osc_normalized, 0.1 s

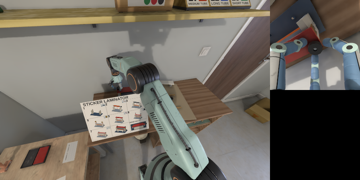R 631 178 155, 0 -1 -100, 93 38 0, 39, tips 0 -28 147, 24 13 146, -23 13 147. Base. Camera 47 189 715, 67 -19 -72, -27 -96 0

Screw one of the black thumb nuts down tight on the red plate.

[0.000, 0.000, 0.000, 0.003, 0.006, 0.320, 0.45, 0.000, 0.000, 0.000, 0.000, 0.000, 0.000, 0.000, 0.000, 0.000, 0.000, 0.000, 0.000]
